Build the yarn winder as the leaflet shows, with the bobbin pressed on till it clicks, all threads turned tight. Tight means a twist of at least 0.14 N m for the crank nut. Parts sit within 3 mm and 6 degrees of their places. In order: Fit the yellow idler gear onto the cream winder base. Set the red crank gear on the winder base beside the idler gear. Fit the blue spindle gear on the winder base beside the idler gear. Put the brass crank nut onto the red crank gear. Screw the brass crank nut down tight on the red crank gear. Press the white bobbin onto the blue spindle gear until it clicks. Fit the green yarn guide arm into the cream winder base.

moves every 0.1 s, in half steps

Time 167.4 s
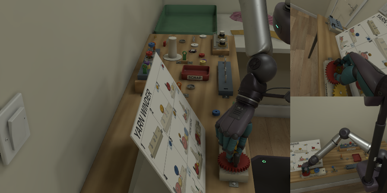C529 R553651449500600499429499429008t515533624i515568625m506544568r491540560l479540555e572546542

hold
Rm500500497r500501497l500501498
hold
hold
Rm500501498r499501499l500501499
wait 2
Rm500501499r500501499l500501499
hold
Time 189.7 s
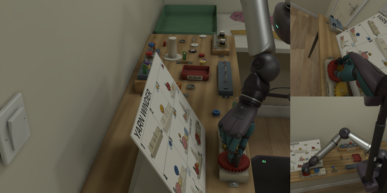C529 R554651450499600500429500429003t515541624i515575625m507544564r490541557l479541552e572546542

R501502503500516500500
R501502503500524500500
R502502504499526502500m500501500r500502499
R501502503499526502500
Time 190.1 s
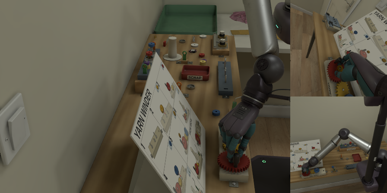C529 R555651450500600500422500437004t514541624i515574625m507545563r490542557l478542551e574546540

R500502504500524500500
R500502504502520501500
R501502503502516501500
R501502503502512501500t505513495
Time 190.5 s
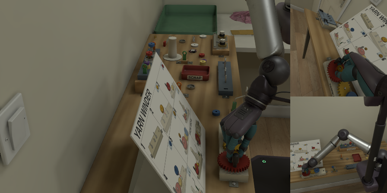C529 R555651449499600500415499447004t513541624i516574625m507545563r490543556l478542551e576546538

R500502504500512500500
R501498503500498500500
hold
hold
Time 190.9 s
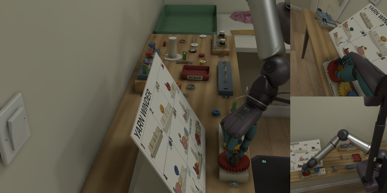C529 R555651449499600500415499448004t514540624i516574625m507545563r490543556l478542551e576546538

hold
hold
Rt502507498i500493499
Rt500501500i500499500
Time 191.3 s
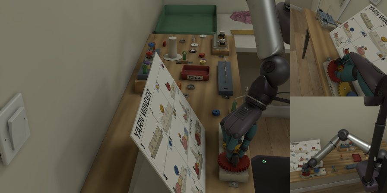C529 R555651449499600500415499447004t514540624i516574626m507545563r490543556l478542551e576546538

Rt500498500i500502500
Rt500496500i500504500
Rt500486500i500509500m500499502r500499502l500499501
Rt501474499i500513499m500499506r500500504
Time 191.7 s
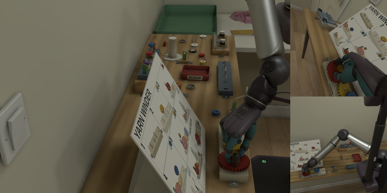C529 R554651450499600500415499447015t514532624i516581626m507545564r490542557l478541552e576546538

Rt501472499i499508500m500498507r500499503l501498505
Rt501481499i499501500m500499507r500498506l501499504
Rt500497500i499494500m500500506r500498505
Rt500504501i500492500r500499505l500500502
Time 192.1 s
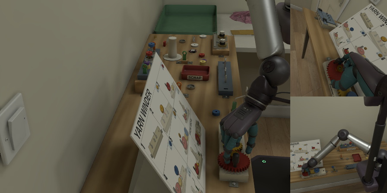C529 R554651449499600500415499447037t515511624i515583625m507543573r490540563l479540556e576546538

R503498502t500506501i500493500r500500502l500500502
Rr500500502
Rl500500502
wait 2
Rt500504500i500495500l501500501
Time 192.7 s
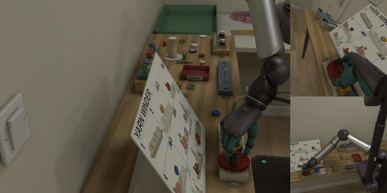C529 R555651449499600500415499447030t515516625i515578625m507544574r490540566l478539559e576546538

Rt500505500
Rt500501500i500499500
Rt500503499i501495499m500500499r500500499l500500499
Rt500507498i501491498m500500497r500500497l500500497
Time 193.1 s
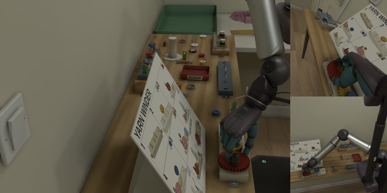C529 R555651449499600500415499447024t515520624i515576625m507544573r490540565l479539559e576546538

hold
Rt500508499i501489499m500500497r500500497l501500497
Ri501490499m500500497r500500497l501501498
R505494503i501489499m500500497r500500497l501501498
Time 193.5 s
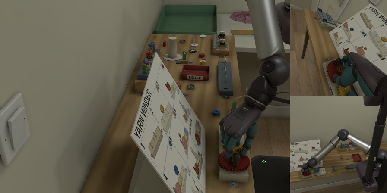C529 R554651449499600500415499447015t515529623i515573625m507544569r490540562l479540555e576546538

R505486503t500493502i500499500m500500505r500500502l500500502
R507472504r500499503
R505456503i499499500
R502446504t500497500r500500502l500500502
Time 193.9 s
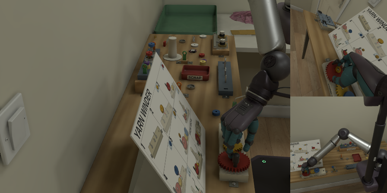C529 R555646449499600500415499447022t515522625i515574626m507544574r490539564l479540557e576544539

R502450504i500496500
R501462503i500499500l500500502
Rr500501501
R502490501l500499501
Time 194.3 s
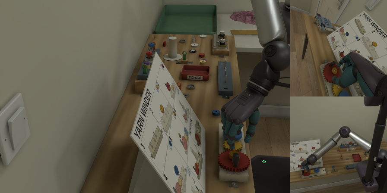C529 R555641450499600500415499447022t515521624i515572626m507544575r490540566l479540559e576540541

hold
hold
R496506500500502500500
R488516500500506500500
R487524499500516500500
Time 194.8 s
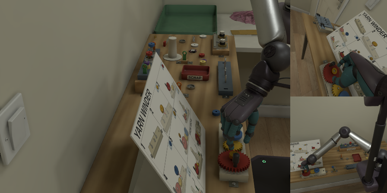C529 R554642449499600500414499448022t515521624i515572626m507544575r490540566l479539560e576541540

R488526500500524500500
R493526500498524499500
R497526501500516500500
R499526502500508500500
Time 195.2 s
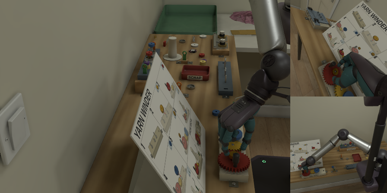C529 R552647449500600500409500459022t515521624i515572626m507544575r490540566l479539560e577545537

R502524501
hold
R502506501
hold
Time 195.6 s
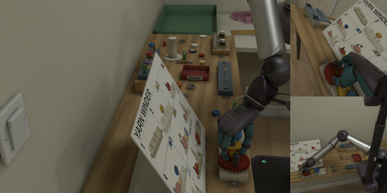C529 R552650449500600500408500461022t515521624i515572626m507544575r490540566l479539560e577548536

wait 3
R503498502
hold
hold
Rt500505500i500494500
hold
Ri500493500
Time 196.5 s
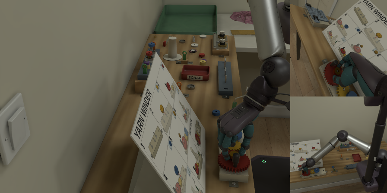C529 R552650449500600500408500460016t515525624i515568626m507544575r490540566l479539560e577548536

Rt500504500i501493500
Rt500504500i501493500
Rt500504500i500498499
Rt500501500i500496499
Rt501509497i502487496m500500498r500500499l500500499
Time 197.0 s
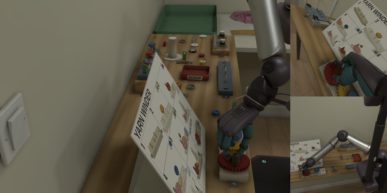C529 R552650449500600500408500460010t515528624i515564626m507544574r490540565l479539559e577548536

Rt502519494i504477492m500500497r500500497l501500497
Rt502525491i505471488
Ri504472489m500500497r500500497l501501497
Ri504473489m500500497r500500497l501500497
Rm500500497
Rm500500497r500500497l500500498
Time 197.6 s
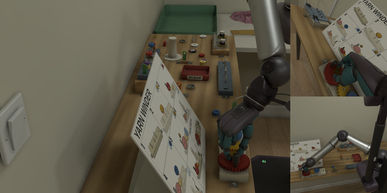C529 R552650449500600500408500461009t515529624i515563626m507544569r491540561l480539555e577548536

hold
Rm500500497r499500497l500500498
hold
Rm500500497r500501498l500501498
hold
Rm500500497
R503498502500504500500m500501498r499501499l500501499
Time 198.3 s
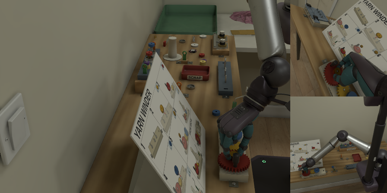C529 R552650449500600500408500460009t515529624i515563626m507544564r491541557l479540552e577548536

R503498502500512500500
R503498502500518500500
R503498502500522500500r500502499l500501500
R502498504500520500500
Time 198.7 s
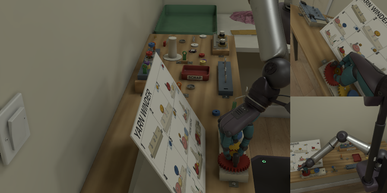C529 R552650449500600500405500468010t513529624i515563626m507545563r490542556l478541551e578548534

hold
Rt506524492
hold
hold
R502498504500506500500
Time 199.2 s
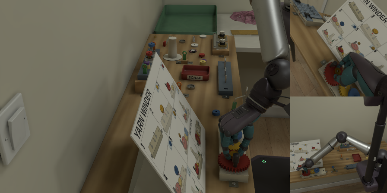C529 R552650449500600500404500473010t513529624i515563626m507545563r490543556l478542551e579549534

R502498504500512500500
R503498502500518500500
R504498505500518500500
R504498505500514500500t508524491
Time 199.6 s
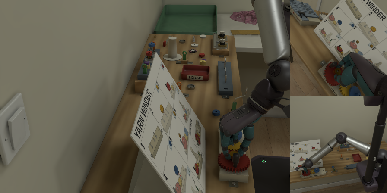C529 R552650449500600499402500481010t512529624i516563626m507545563r490543556l478542551e580550532

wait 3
R503498502500500500500
Rt509524491i504474489
hold
hold
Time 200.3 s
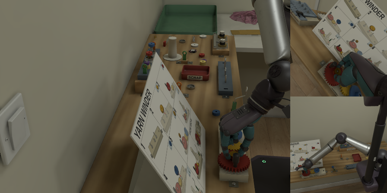C529 R552650449500600499401500483010t512529624i516563626m507545563r490543556l478542551e580550532

R502498501500500500500
Rt510524491
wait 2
R503498502t507518495i502482494
Rt502505499i500495499
Rt500499500i500501500
Rt500497500i500503500
Rt501495500i500506500m500500501
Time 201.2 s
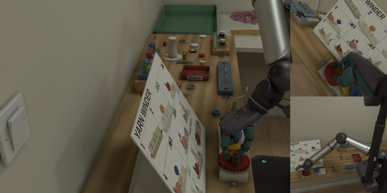C529 R552650449500600499402500483013t512527624i516565626m507545563r490543556l478542551e580550532

Rt502493500i500507499m500499505r500499502l500500503
Rt502497500m500498507r500498506l501498505
Ri500502500m499498508r500498504l501497505
Ri499500500m499500506r500498506l501498504
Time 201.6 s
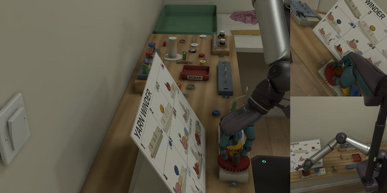C529 R552650449500600499401500483020t514522624i516572625m507543570r490541560l478540555e580550532

Rt501501501m499500504r500499505l500500503
Rl500500502
Rm500500502l500500502
Rr500500501
Rr500500501
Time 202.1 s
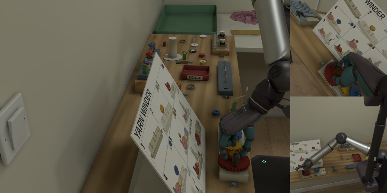C529 R552650449500600499401500483019t515523625i515572625m506543574r490540566l478539559e580550532

R502496501t500498500i500501500
R502488504
R502476504500502500500
R502460504
R503450502
